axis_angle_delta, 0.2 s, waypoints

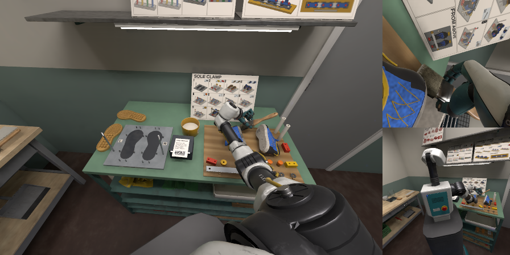R 414 -653 92, -57 -51 -64, 67 -75 0, 45, tips 14 16 124, 23 76 126, 6 76 125, -10 43 56, -22 42 51. Base. Head -30 45. Camera 65 -47 670, 61 -35 -71, -50 -87 0

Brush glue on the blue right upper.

position: 0.9 0.0 0.8; rotation: -0.44 -0.22 0.87 0.1; gripper: 3.0; thumb: 0.3 3.1 -0.8; index: -0.1 -1.6 -0.3; middle: 0.0 -1.5 -0.5; ring: 0.0 0.0 0.0; little: 0.0 0.0 0.0
head: 0.1 0.0
